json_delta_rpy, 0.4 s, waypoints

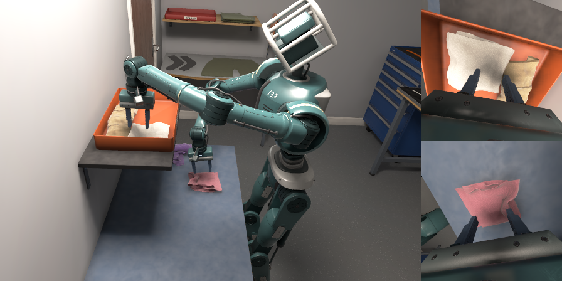R 358 -77 78, -13 1 -99, 99 0 -13, 64. L 599 136 455, 3 1 -100, 100 1 3, 50. Base. Camera 392 1071 1028, -5 -83 -56, -100 2 6

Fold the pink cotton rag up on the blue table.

{"right": {"position": {"x": -0.1, "y": 0.1, "z": 0.1}}, "left": {"position": {"x": -25.2, "y": -0.8, "z": 70.4}, "rotation": {"roll": 0.2, "pitch": -8.4, "yaw": -0.1}}}
